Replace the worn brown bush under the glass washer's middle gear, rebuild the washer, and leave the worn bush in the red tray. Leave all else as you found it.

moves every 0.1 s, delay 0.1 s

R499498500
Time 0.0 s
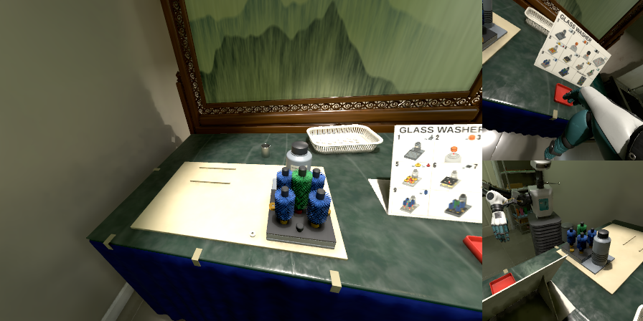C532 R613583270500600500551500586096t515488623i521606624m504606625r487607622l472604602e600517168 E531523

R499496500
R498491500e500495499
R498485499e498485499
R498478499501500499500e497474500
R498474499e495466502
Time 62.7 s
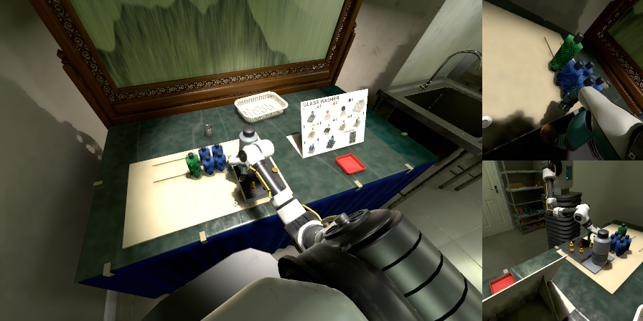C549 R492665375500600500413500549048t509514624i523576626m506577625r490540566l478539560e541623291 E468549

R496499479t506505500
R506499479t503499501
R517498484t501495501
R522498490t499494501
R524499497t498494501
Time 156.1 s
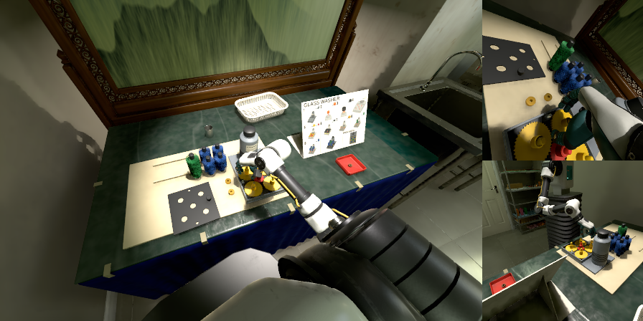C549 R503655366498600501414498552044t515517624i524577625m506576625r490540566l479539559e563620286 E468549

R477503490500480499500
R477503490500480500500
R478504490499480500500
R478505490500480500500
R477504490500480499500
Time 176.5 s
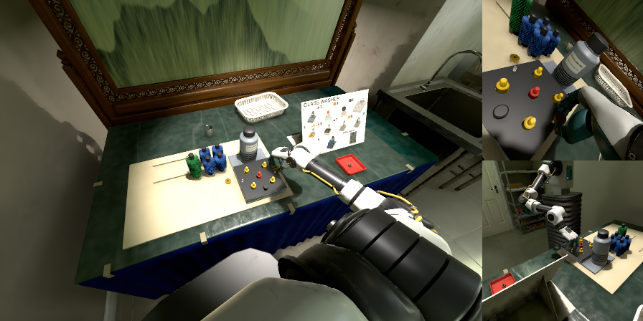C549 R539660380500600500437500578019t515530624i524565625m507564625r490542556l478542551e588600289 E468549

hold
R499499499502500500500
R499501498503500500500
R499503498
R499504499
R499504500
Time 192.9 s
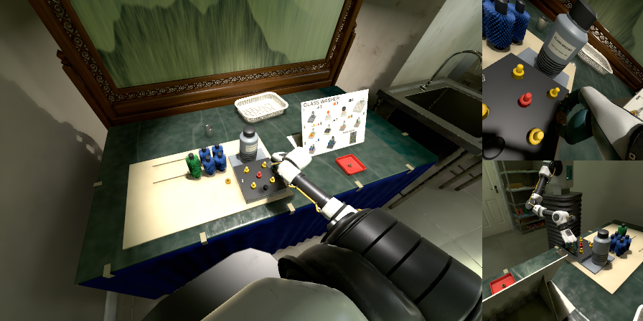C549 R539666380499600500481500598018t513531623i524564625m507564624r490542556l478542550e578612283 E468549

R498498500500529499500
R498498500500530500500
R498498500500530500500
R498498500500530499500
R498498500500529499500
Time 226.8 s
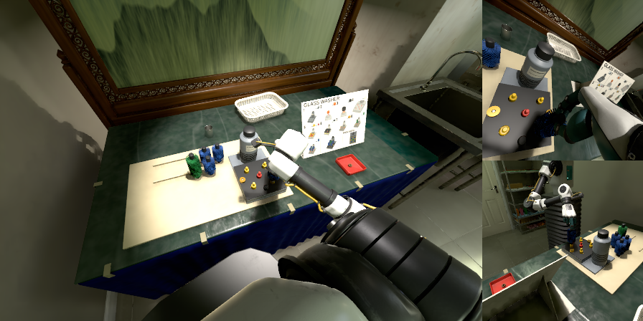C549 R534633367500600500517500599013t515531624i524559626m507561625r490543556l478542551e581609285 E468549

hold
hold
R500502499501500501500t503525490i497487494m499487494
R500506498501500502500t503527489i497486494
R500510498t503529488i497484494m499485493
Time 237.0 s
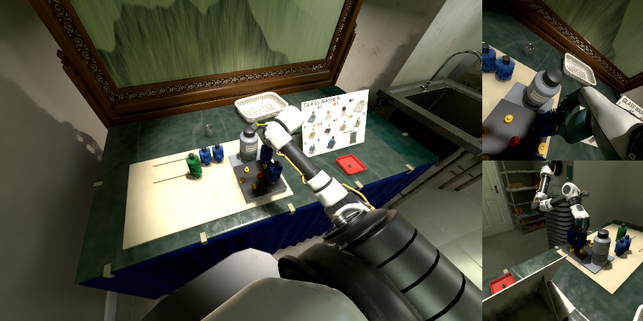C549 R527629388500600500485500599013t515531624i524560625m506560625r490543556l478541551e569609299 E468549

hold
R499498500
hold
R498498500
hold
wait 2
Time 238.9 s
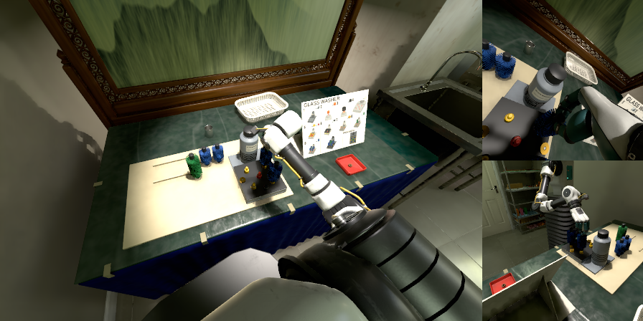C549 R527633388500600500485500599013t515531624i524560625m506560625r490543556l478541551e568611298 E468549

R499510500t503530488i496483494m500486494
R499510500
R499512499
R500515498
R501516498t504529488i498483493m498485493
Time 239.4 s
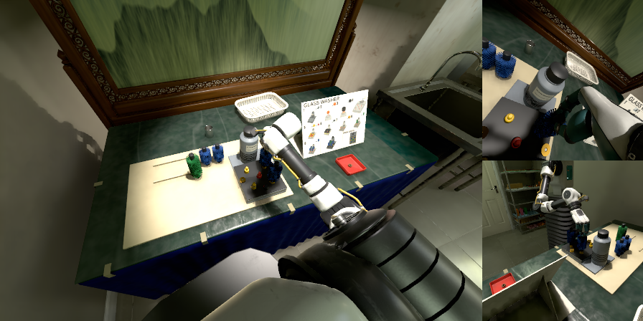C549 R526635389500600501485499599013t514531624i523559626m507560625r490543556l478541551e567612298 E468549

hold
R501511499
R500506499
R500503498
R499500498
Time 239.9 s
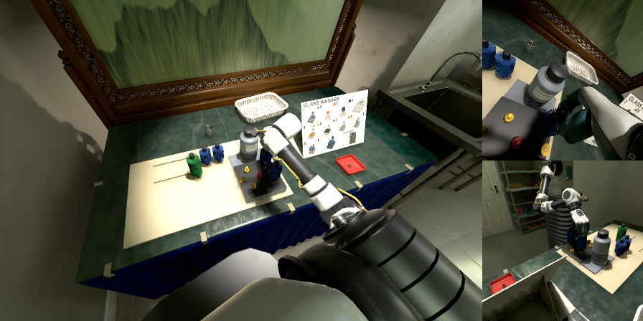C549 R527635390500600501485499599012t514532624i525558625m505560625r490543556l478541551e567612298 E468549

hold
hold
hold
R499498499500500500500
hold
hold
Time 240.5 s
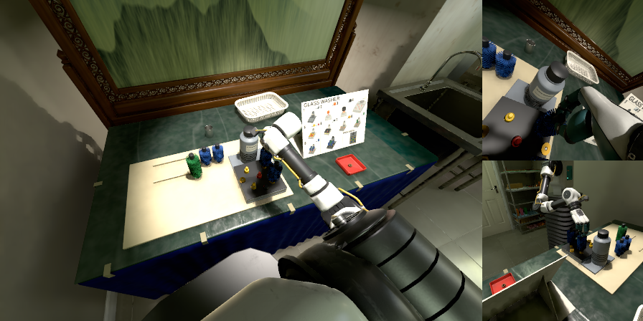C549 R527635389500600500485500599012t514532624i525558625m505560625r490543556l478541551e567612297 E468549

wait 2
R499500499t503520493i497490496m500490495
R499501499t501505499i499498499m500498499
Rt500498500i500501500m500501500
Rt500497500i501503500m500503500
Rt500494500i500508500m500506500r500499501l500500501
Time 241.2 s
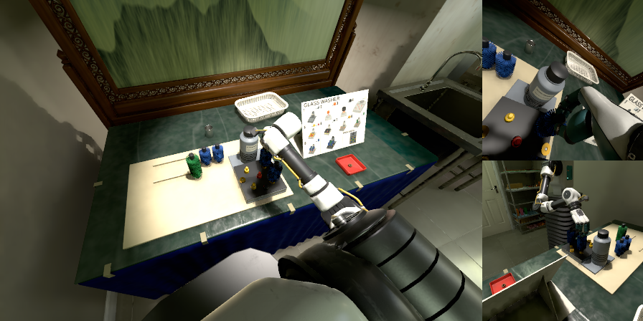C549 R527635389500600500485500599016t514529624i524560626m505561625r490543556l478541551e567612297 E468549

R499498499t501485500i500519499m500517500r500498504l500499503
R499490499t501488500i499515500m501514500l501497504
R496481500t501493500i499509500m501509500r500499506l501498505
R485471504500498500500i499501500r500499504l500499503
R472465508500495500500l500500502
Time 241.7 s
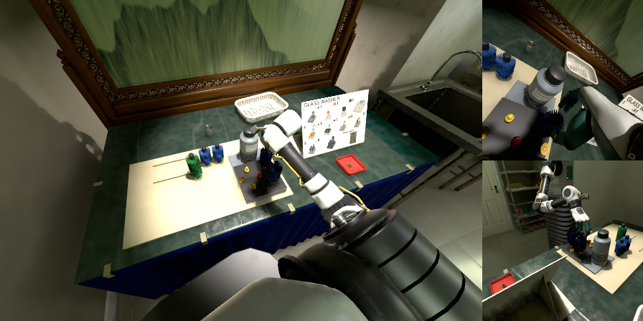C549 R526632389500600500485500599045t515517624i524577625m506577625r490541561l479539556e567611298 E469549

R458466512500493500500r500500502l501500502
R449473515500492499500r500500502l501500502
R442484517500491500500r500500502
R440494517501491500500r500500502l500500502
R443509516501491500500
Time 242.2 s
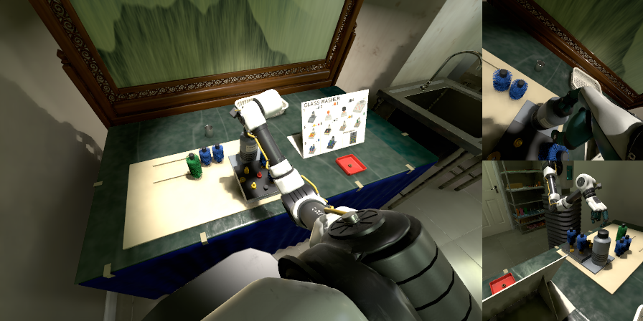C549 R504620396500600499473501596045t515517624i523577625m506577625r490540565l479539558e540613309 E468549

R446521515501491500500
R451531514501492500500
R454536513501494500500
R457538512501496500500
R460536511
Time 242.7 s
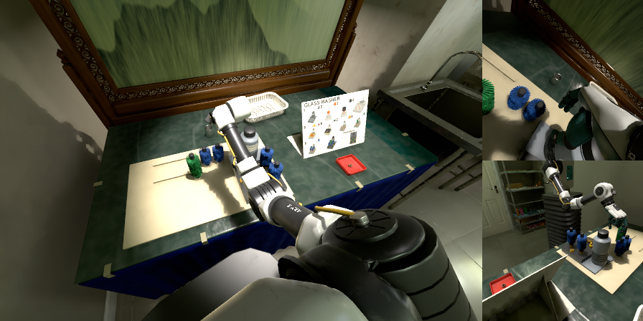C549 R480632403500600499461501592045t515517624i523577625m506577625r490541566l479539560e516610310 E468549

R469527509
R480518505
R491509502
R497503500
hold
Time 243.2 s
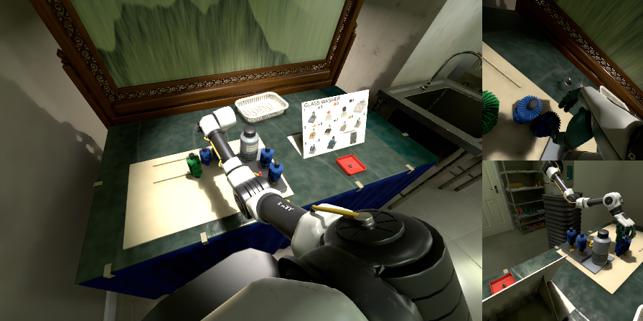C549 R469643407500600500460500592045t515517624i523577625m506577625r490541566l479539560e506606311 E469549

hold
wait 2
R500504498t500512500i500489500m500488500
R501510498
R501515497t500511500i500488500m500488500
R501514498t500510500i500489500m500493500
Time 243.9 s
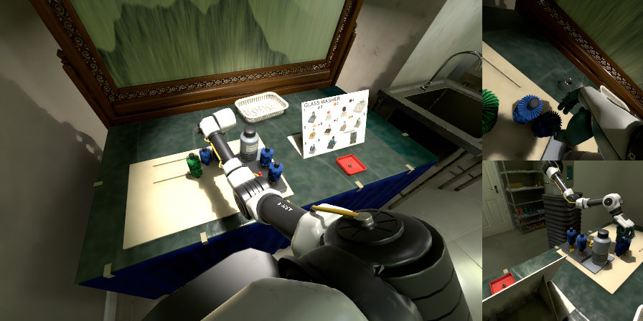C549 R469645407500600500460500592028t515525624i524569625m506568625r490541566l479539560e506606310 E468549

R500509498t500508500i500495500m500495500
Rt500499500i500497500m500495500
Rt501505498i499497498m500497498l500500499
Rt502513495i499493497m500494496r500500497l501500497
Rt503521493i498491497m500493496
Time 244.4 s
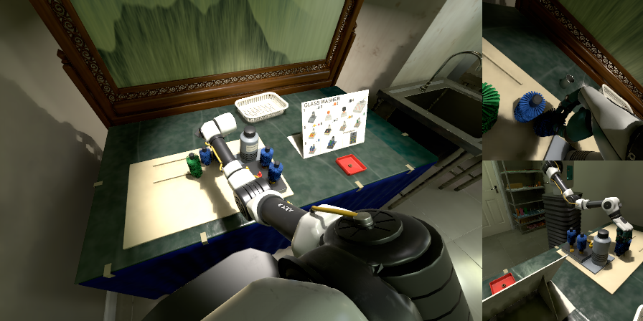C549 R469649407500600501460499592016t515529624i524561625m506560625r490541566l479539560e506607310 E468549

Rt502519493r500500497l501501497
Rt502519494i498490497m499491497r500500497l501500497
R500496498l501500498
R500489499t502518494r500500497l500500498
R500477499t502515495i499491497m500493497r500500497l500500498
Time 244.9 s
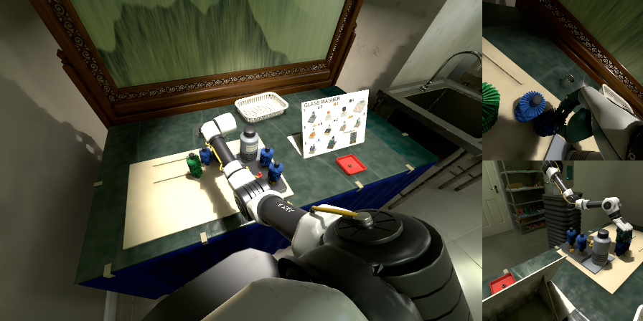C549 R469649407500600500460500592014t515532624i523561625m506560625r490540561l480539555e506607310 E468549

R500462500t501512496i499492498m501495498l500500498
R502452496r500501497l500501498
R506448491500498500500t502515495i498491497m500494497
R516458480t502517495m499492497
R528475468500497499500t502519493i498490496m499491496r499501499l500501499
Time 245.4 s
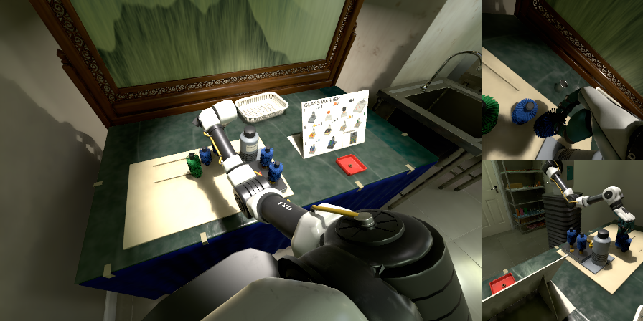C549 R470633406500600500460499591014t515531624i524561625m506561625r490541557l479540552e506606311 E468549

R537491459
R540497455499497500500m500492497r499501499l500501499
R540498455499497500500r500501499
R540499455499497500500
R539499455499498500500
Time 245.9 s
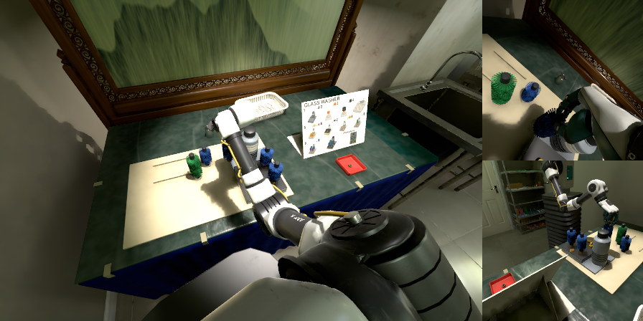C549 R486627388500600501456499590014t515532623i523561625m506560625r490542556l478541551e522618302 E468549

R540499455499498500500
R538499457499498500500
R536499459
R529499465499499500500
R523499472
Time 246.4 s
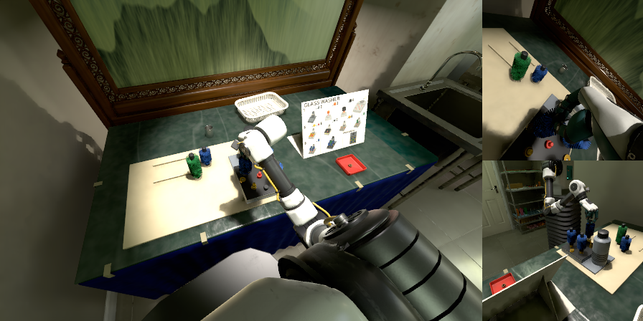C549 R504627368500600501453499588014t515532623i523561625m506560625r490543556l478541551e552622291 E468549

R515501480
R510506487
R505507492
hold
hold
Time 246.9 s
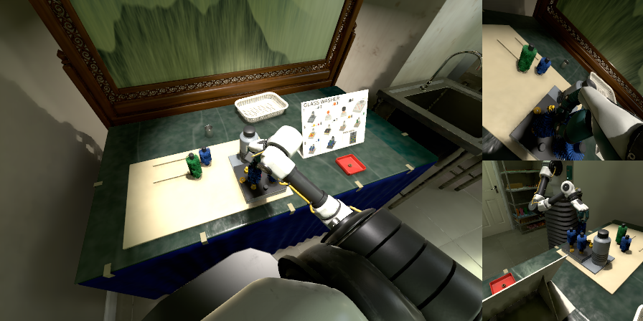C549 R512629359500600500453500588014t515532623i523561625m506560625r490543556l478541551e574614285 E468549

hold
hold
hold
R498499500
hold
hold
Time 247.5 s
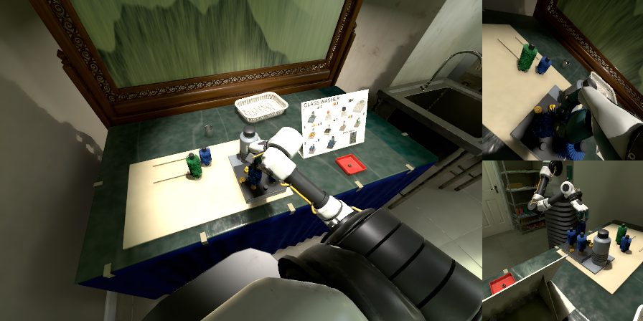C549 R512629359500600500453500588014t515532623i523561625m506560625r490543556l478541551e574614285 E468549

hold
R498500501
R498502503
R498504503
R498506501
R498507500
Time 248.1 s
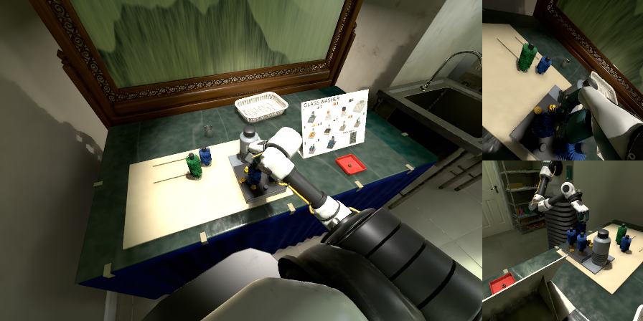C549 R512630360500600500453500588014t515532623i523561625m506560625r490543556l478541551e573615285 E468549

R499506499
R499503500t502517494i499489496m500491495
hold
hold
hold
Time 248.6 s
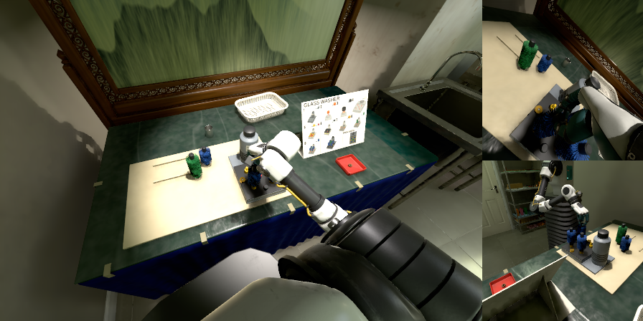C549 R512633360500600500453500588013t515532623i524561625m506560625r490543556l478541551e571616283 E468549

hold
R500502497502500501500t503525490i497486495m499488495
R501506495504500502500t503527489
R501510494t504528489i496485494m499487494
R500511497m500486494
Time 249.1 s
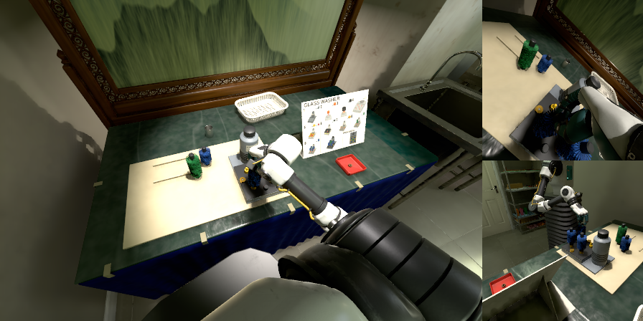C549 R512635359498600503453497588013t514532623i525560625m506560625r490543556l478541551e574616281 E469549

R499512498
R500514500
R500515500499500499500
hold
R501510499
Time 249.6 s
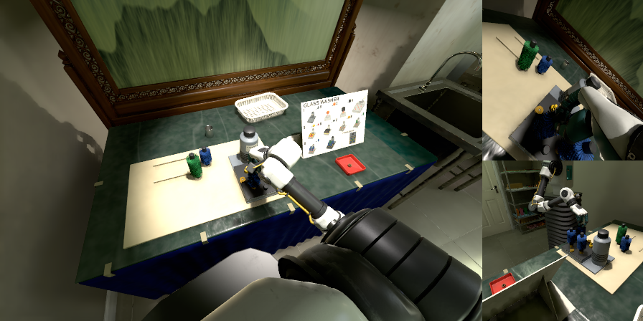C549 R512636360497600506452494588013t515532623i523561625m507560625r490543556l478541551e573617280 E469549

R501505499
R501502500
R500500500
hold
hold
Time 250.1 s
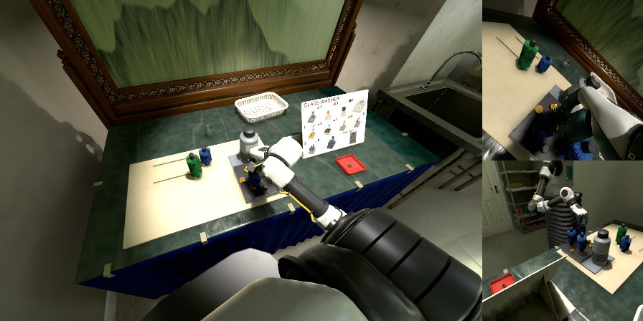C549 R512635359498600504452495588013t515532623i523561625m507560625r490543556l478541551e574616279 E468549

R498498499500500500500
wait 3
R499500500t503524491i498487496m499488495
R499501499t501510497i499494498m499495498
Rt500499500i500501500m500501500
Rt500497500i500503500m500503500
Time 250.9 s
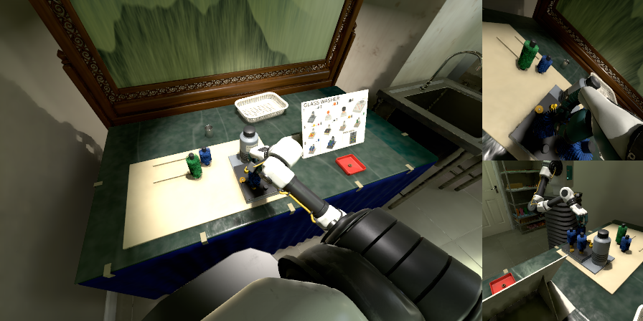C549 R512635359498600504452495588014t515532624i523561625m506560625r490543556l478541551e574616279 E468549

Rt500496500i500505500m501505500
R499498500t500486500i500514500m500516500r500500503l500500502
R498491500r500499503l500499503
R495483501500499500500t500489501m500510500r500498507l501498506
R481480506499495499500t500497501m500502500r500499504l500499503
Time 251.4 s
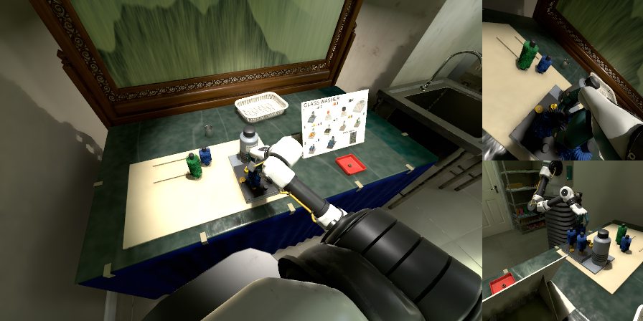C549 R512634359498600504452495588042t515518624i523575625m507576625r490542558l478541553e575616280 E468549

R465481511499490499500r500499503
R448488516499485499500r500500502l500500502
R441497518499482498500
R438502519498481498500r500500502
R438504519498481499500r500500502l501500502
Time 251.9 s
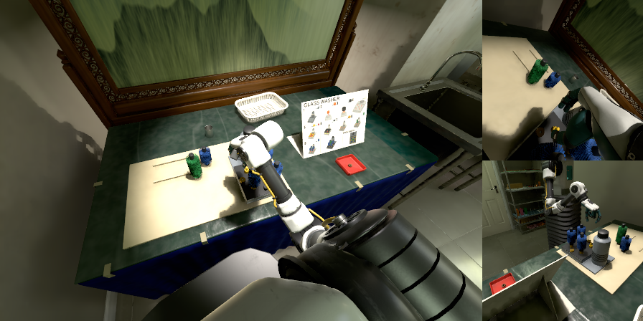C549 R493629365499600502435498576045t515517625i523577625m507576625r490541564l478540557e546624288 E468549

R439504519499483499500r500500502
R441504518500486499500
R440503517500491500500
R440503517
R443503517501500500500
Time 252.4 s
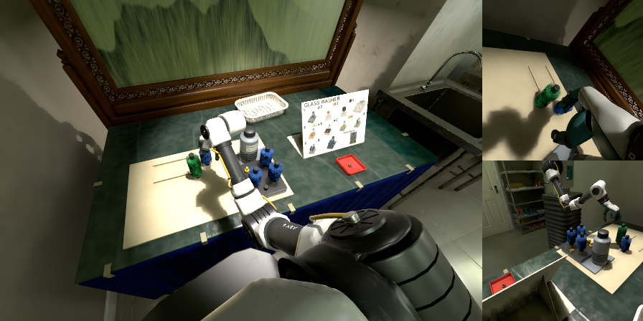C549 R464632375500600499419501559045t515517625i523577625m507576625r490541566l479540559e512619296 E468549

R448503516
R460502512
R473501508
R487500504
R495499501
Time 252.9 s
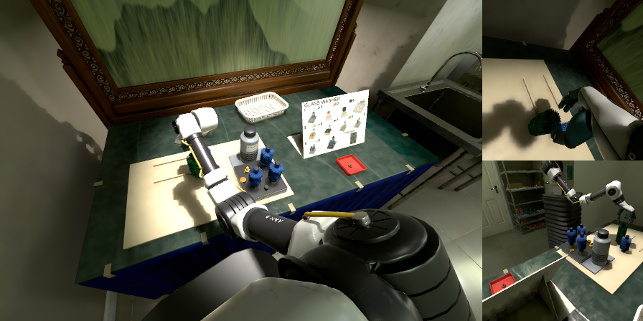C549 R444633381501600499419501559045t515517625i523577625m507576625r490541566l479540559e495609300 E469549

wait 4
R500498498
hold
hold
hold
R501505498t500507500i500494500m500494500
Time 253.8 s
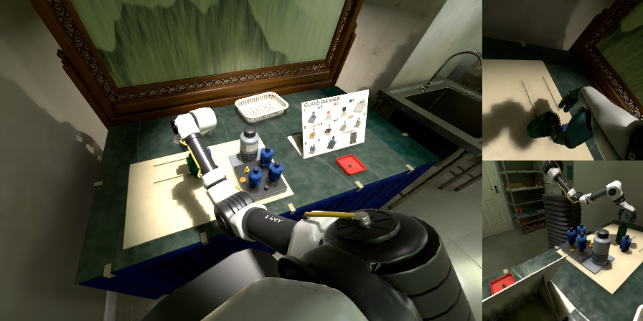C549 R444633381500600500420500560045t515517625i523577625m507576625r490541566l479540559e494609300 E468549

R501511497t500513500i500488500m500488500
R501515497t500513500i500488500m500488500
R501514497t500512500i500488500m500488500
R500509498t501503499i500498499m500498499
R500503498t501509497i500495499m499495498r500500498l500500499
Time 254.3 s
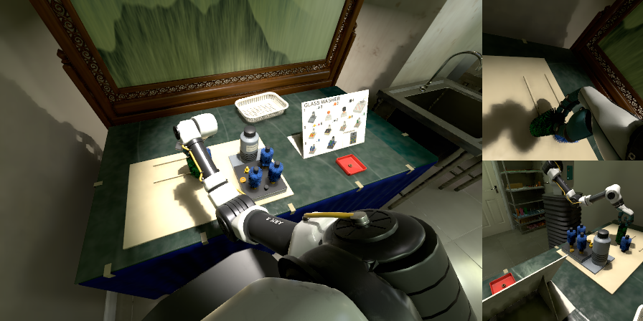C549 R444639381500600500420500560017t515531625i524563626m507562626r490541566l479540559e495610298 E468549

Rt502517494i499493498m499493497r500500497l500500497
Rt502521493i499490497m499490496
Rt502519493r500500497
Rt502519493i498490496r500500497l501501498
Ri498490497l501501498
R500495499r500500497l501501498
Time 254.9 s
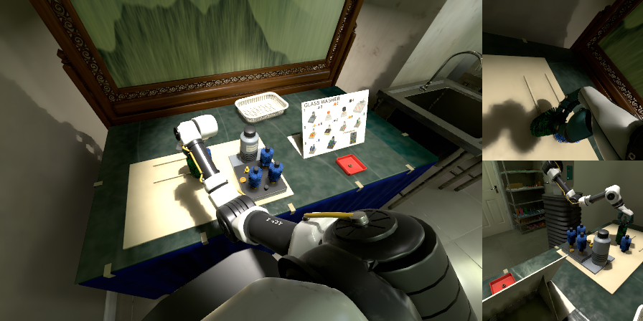C549 R444640381500600500420500560013t515533624i524562625m506562624r490541562l479540556e495610298 E468549

R500489499l500500498
R499477499500501500500
R499465499500504500500r500501497l500500498
R500457499500508500500
R501455499500514500500
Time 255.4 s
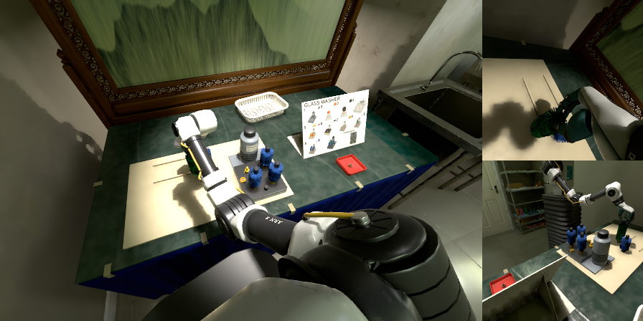C549 R444633381500600500421500561013t515533624i524562625m506562625r490541558l479540553e494609299 E468549

R509461498500518500500r499501499l500501499
R521471497500520500500
R534483497500520500500
R540492497500520500500
R543496497500520499500
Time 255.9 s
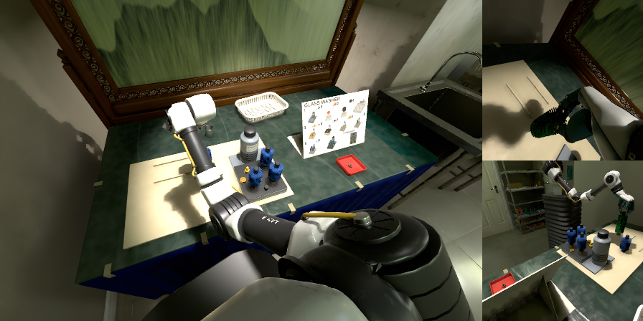C549 R451618380499600500441500581013t515533624i524562625m506562625r490542556l478542551e492608298 E469549

R542498496500520499500
R541498496500520499500
R541499496500520500500
R541498496500520500500t501518494i498489496r500501499
R542498496500520499500
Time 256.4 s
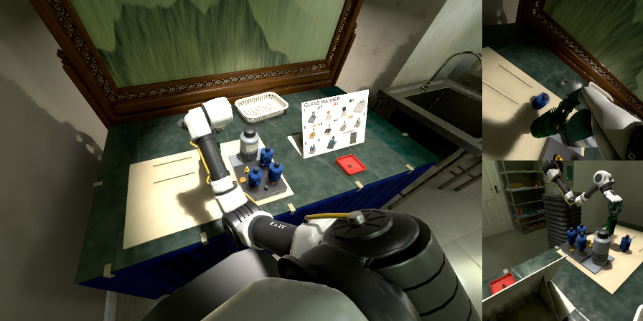C549 R471617379499600500471500596013t515533624i524562625m506562625r490542556l478542551e500615295 E468549

R542498497500520499500
R541498497500519499500
R542498497500520500500
R542498496500520500500
R541498495500516499500
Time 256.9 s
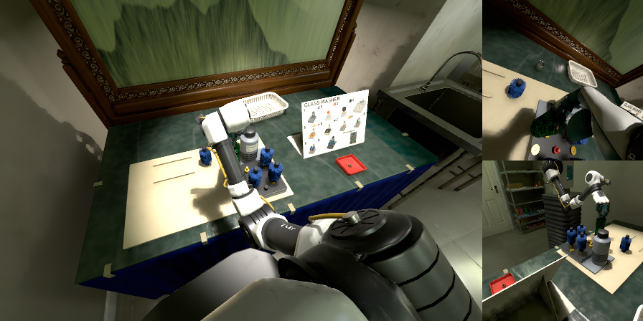C549 R492617378500600500504500600014t514533624i524561625m506562625r490543556l478542551e511619296 E468549

R542498495500511499500
R538498494
R533498494
R526497493
R523498493
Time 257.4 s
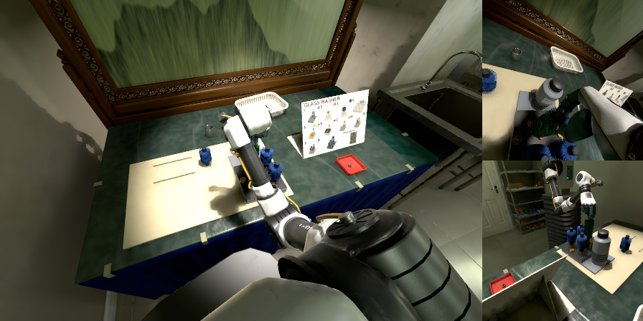C549 R510617376500600500520500598014t514533624i524561625m506562625r490543556l478542551e530621297 E468549

R520500493
R516504495
R509505496
R503503498
hold
